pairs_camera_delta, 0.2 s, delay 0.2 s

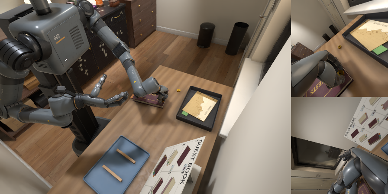R -127 -45 661, 65 -69 32, 76 64 -13, 96, tips 17 -13 122, 29 106 123, 6 107 125, -18 107 121. L 104 19 1016, 3 71 71, -54 61 -59, 15, tips 17 -30 123, 25 -62 124, 6 -63 124, -14 -43 56. Camera 812, -5 -68 -73

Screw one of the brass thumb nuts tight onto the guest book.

R: position x=+0 y=+0 z=+0 | L: position x=+0 y=+1 z=-1 rotation rx=+1.2 ry=+15.6 rz=+16.9 grip=-15 thumb thumb_x=+6 thumb_y=-40 thumb_z=-21 index index_x=-2 index_y=+20 index_z=-8 middle middle_x=+0 middle_y=+20 middle_z=-10 ring ring_x=+0 ring_y=+1 ring_z=+0
